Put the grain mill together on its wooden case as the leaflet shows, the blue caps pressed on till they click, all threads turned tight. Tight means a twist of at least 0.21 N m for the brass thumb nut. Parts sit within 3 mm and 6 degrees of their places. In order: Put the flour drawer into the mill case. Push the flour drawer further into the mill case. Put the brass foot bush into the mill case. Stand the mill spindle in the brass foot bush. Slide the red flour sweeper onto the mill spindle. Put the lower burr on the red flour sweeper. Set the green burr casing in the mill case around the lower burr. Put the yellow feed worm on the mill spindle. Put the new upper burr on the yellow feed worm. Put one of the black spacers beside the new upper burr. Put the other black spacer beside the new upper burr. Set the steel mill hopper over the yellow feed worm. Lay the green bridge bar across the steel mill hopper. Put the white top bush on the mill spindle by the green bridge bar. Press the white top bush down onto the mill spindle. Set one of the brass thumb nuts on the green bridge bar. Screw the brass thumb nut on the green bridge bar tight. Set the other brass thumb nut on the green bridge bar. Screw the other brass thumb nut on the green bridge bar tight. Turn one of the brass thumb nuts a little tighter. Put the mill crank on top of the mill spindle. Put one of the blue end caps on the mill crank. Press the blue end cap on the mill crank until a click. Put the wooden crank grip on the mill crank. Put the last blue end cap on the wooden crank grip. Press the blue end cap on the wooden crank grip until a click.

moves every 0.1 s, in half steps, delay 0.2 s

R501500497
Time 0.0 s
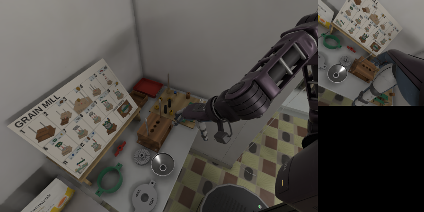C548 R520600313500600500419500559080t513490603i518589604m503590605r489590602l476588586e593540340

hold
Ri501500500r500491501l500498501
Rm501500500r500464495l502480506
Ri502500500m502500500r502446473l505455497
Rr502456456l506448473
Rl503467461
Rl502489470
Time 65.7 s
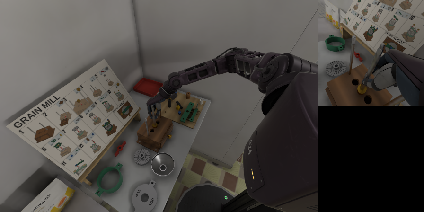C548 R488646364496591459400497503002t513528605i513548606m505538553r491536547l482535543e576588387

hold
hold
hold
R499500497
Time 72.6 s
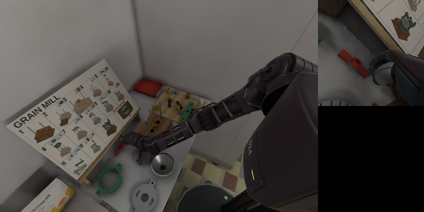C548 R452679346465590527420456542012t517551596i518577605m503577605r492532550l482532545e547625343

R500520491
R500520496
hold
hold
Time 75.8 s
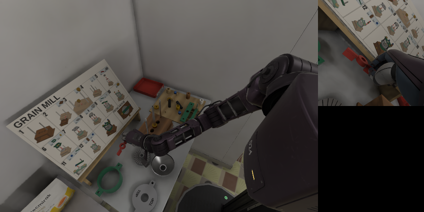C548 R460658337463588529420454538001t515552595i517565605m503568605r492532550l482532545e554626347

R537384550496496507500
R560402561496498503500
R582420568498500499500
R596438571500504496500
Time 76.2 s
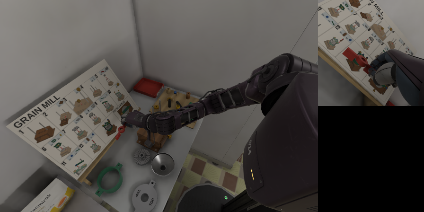C548 R464634345458587525421451536001t515552595i517565605m503568605r492532550l482532545e557619359

R604450573500506496500e594418581
R606462572501506494500
R600472566501506494500
R574492548501504494500
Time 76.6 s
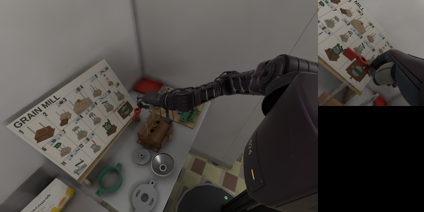C548 R480623357460588525420453538001t515552595i517565605m503568605r492532550l482532545e572608375

R545510529
R518514512
R504508505
hold
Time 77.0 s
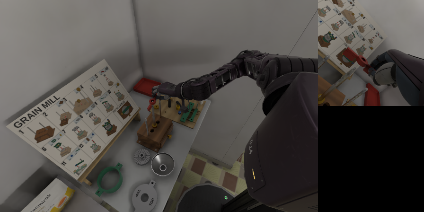C548 R496620367463589526420456539001t515552595i517565605m503568605r492532550l482532545e587590385

hold
R501500498
hold
R499500497
R497502496500502500500
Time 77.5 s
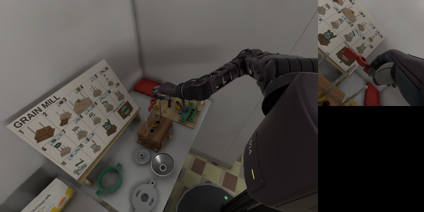C548 R497622368464589526420456540001t515552595i517565605m503568605r492532550l482532545e588589385

R498504495496506503500
R498504495495508504500
R498506495495510504500
R498514495498506504500
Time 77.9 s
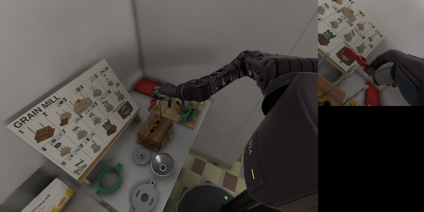C548 R496622368463589526420456541001t515552595i517565605m503568605r492532550l482532545e588590384

R497526496
R499538497
R499544497
R498552499
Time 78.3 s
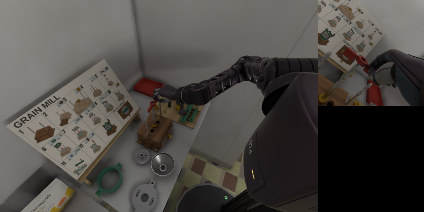C548 R496625368462589526423454546001t515552595i517565605m503568605r492532550l482532545e589594382

R497562501e505524482
R498564499e505524482
R498550499
R498536499
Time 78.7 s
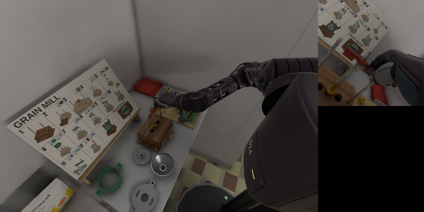C548 R496637368462589526423454545001t515552595i517565605m503568605r492532550l482532545e590599378

R498524499
R499524497
R499530497500502500500
R499540497
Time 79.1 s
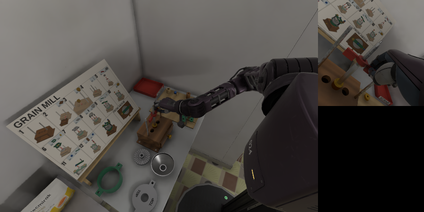C548 R496643368462589525423454545001t515552595i517565605m503568605r492532550l482532545e591603376

R499552497500502500500
R499558497500502500500
R499560497e497526476
R501552498
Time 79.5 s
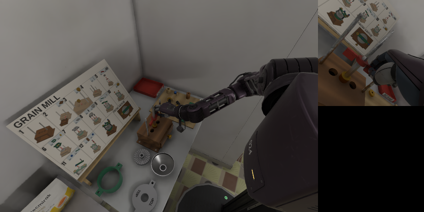C548 R496652368462589526424455547001t515552595i517565605m503568605r492532550l482532545e591607372

R499538497
R501526498
R498518499
R498514499
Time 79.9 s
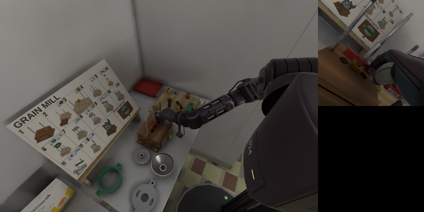C548 R496662368462589526424454547001t515552595i517565605m503568605r492532550l482532545e591612368

hold
hold
hold
hold
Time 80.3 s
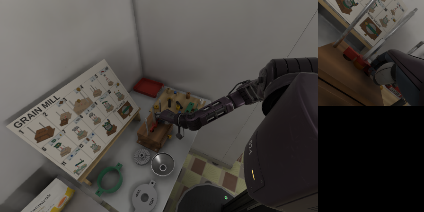C548 R496664368462589526424454547001t515552595i517565605m503568605r492532550l482532545e591613366

hold
hold
hold
hold
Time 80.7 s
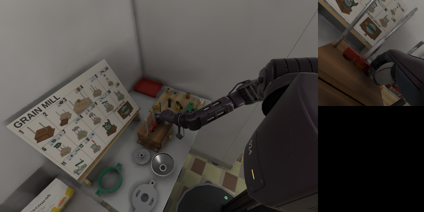C548 R496664368463589526424454547001t515552595i517565605m503568605r492532550l482532545e591613366

hold
hold
hold
hold
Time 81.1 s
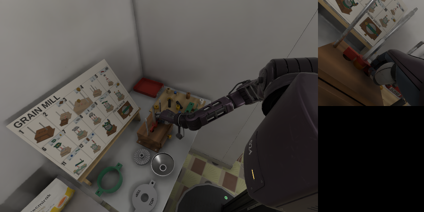C548 R496664368463589526424454547001t515552595i517565605m503568605r492532550l482532545e591613366

hold
Rt499488507i500509500m500510500
Rt498479510i499519499m500516499
Rt498471511i499520498m500516499
Rt499489504i500512498m500504500
R502504496i501498500m500496500
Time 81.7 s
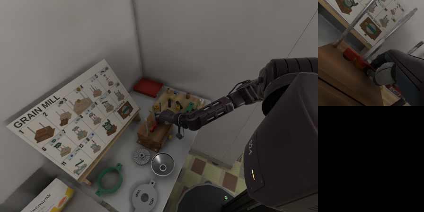C548 R496664368463589526424454547009t515548598i517568605m503572605r492532550l482532545e591613366

Rt499494501i501493501m500494501
Rt499496501m500496500
Rt499500499i500496501
Rt500504497m500499500
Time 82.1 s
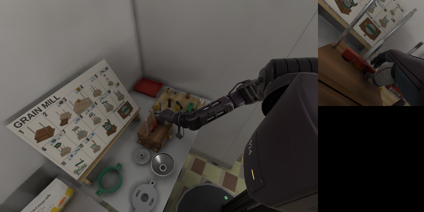C548 R496664368462589526425454547025t515541601i517580604m503578605r492532550l482532545e591613366

Rt501506495
hold
Rt500500501
Rt500497504i501500500
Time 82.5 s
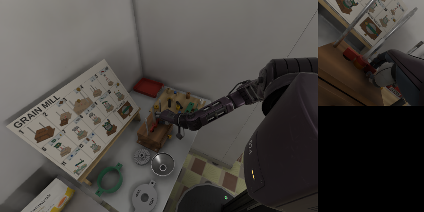C548 R496664368463589526424454547020t514543599i517576605m503577605r492532550l482532545e591613366

R502492496
R509480491t500498502
R517470486
R521462482
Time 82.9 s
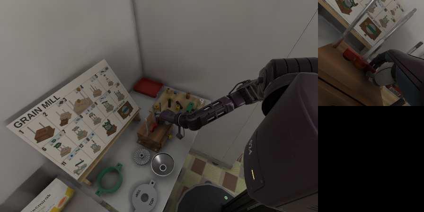C548 R496663367463589526424454547020t515544600i518576605m503577605r492532550l482532545e591613366

R526452478
R532438474e522468521
R533438473e520466522
R529450477
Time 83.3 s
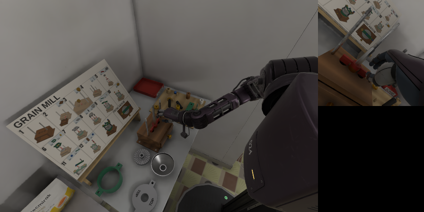C548 R501655364463589526424455547020t515543601i518576605m503577605r492532550l482532545e594609368

R517470486
R507486492
hold
hold
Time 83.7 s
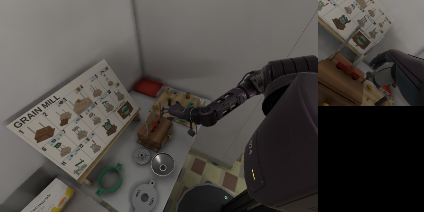C548 R506646361463589526424454547020t515543601i518576605m503577605r492532550l482532545e598604372

R498500499
Rt499493503i500506500m500508500r500498506
Rt498478504i500511498m500517499r500501510
Rt499471504i502519495m500516499r500501511
Rt499460501i502519493m500513499r499502511
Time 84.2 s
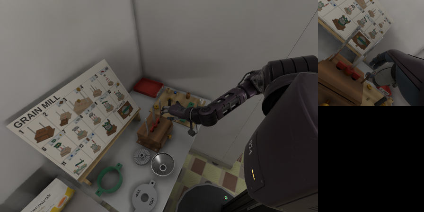C548 R506646360463589526424454547027t514540602i518579605m503581605r492530553l482532545e598604372

Rt499464499i502518492m500507499r499504511
Ri502516491r499505511
Rt500488498i502514490r499506511
Ri501511491m500501500r499508511
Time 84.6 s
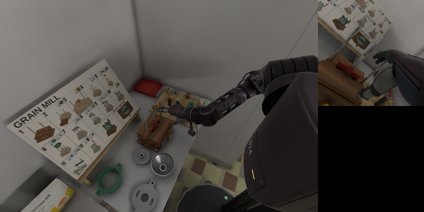C548 R506646360463589526424454547080t513502605i520600599m503596604r491532565l482532545e598604372

Rr500509510
Ri500505495r500511510
Rr500512509
Rr500513508
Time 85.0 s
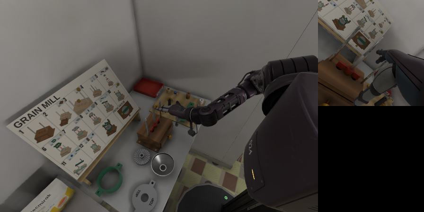C548 R506646360463589526424454547080t513490603i521615588m503598604r490543581l482532545e598604372

Rr500514506
Rr499515505
R502500483497502501500r499514504
R509498459495504502500r499511503
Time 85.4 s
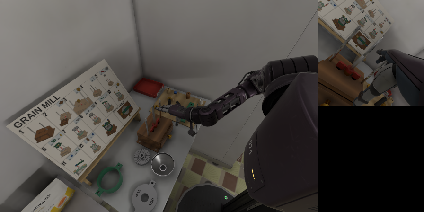C548 R506646360463589526424454547080t513490603i521615588m503598604r490559591l482532545e598604372

R506498426488506505500r500508503
R493502400480510512500r500506503e510576407
R469510390472510514500r500506503
R442516393465510513500r500506502e468586380
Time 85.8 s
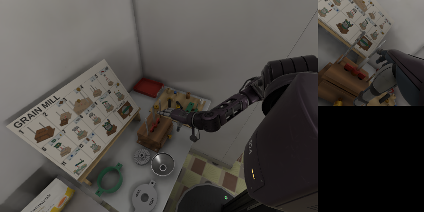C548 R507646353462589523426455550080t513490603i521615588m503598604r489572595l482532545e599608367

R416522413464508508500r500506502e440574394
R398532433459508500500r500506502
R387542456457510495500r500506501
R385554480456514492500r500506501
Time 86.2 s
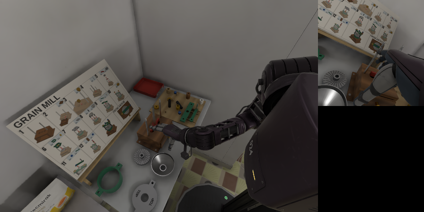C548 R495650331456590505434464566080t513490603i521615588m503598604r489581599l482532545e594625344

R402572499461518492500r500506500
R430590507471516495500r500506500e437508477
R461590508483512498500r500506500e465504485
R484576505492506498500r499506500
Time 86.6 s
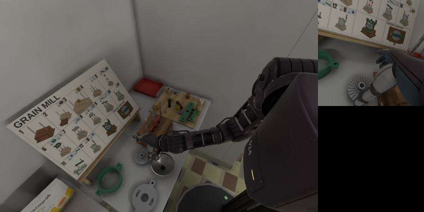C548 R475662327460590483440488579080t513490603i521615588m503598604r489589600l482532545e574632334

R498550504r499506499
R502524501r499505499
hold
hold
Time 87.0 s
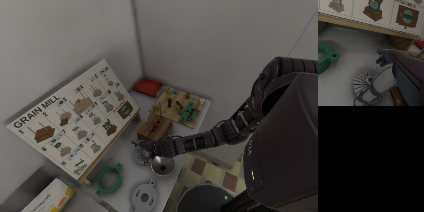C548 R471674327460589480443493582080t513490603i521615587m503598604r489596600l482532545e569633331

R501512498
R502524496499500502500
R502530496
R501524498
